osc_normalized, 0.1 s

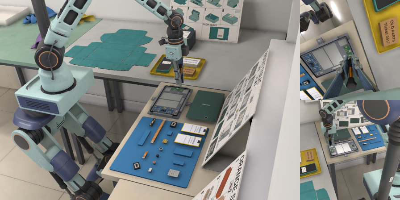R 473 271 844, 7 -1 -100, 13 99 0, 11. Base. Camera 889 -959 1642, -35 75 -57, 93 37 -8

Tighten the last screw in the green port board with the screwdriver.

[-0.001, 0.005, -0.009, 0.000, 0.001, -0.159, 0.91, 0.000, 0.000, 0.000]
